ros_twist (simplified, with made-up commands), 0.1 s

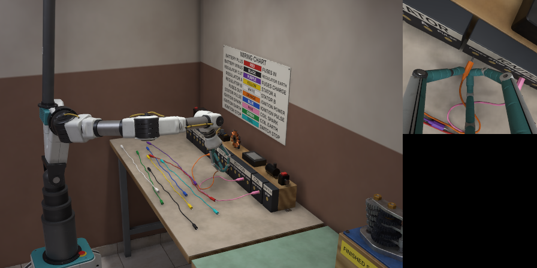R 744 -378 56, 35 -4 -93, -12 -99 0, 5, tips 0 -18 198, 5 1 200, -2 2 198. Base. Camera -322 -2151 997, 44 83 -34, 88 -47 0

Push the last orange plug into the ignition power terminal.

twist: {linear: {x: 0.000, y: 0.000, z: 0.000}, angular: {x: 0.00, y: 0.00, z: 0.00}}
gripper: {position: 0.019}
thumb: {thumb_x: 0.000, thumb_y: 0.000, thumb_z: 0.000}
index: {index_x: 0.000, index_y: 0.000, index_z: 0.000}
middle: {middle_x: 0.000, middle_y: 0.000, middle_z: 0.000}
cmd_vel: {linear: {x: 0.000, y: 0.000}, angular: {z: 0.00}}
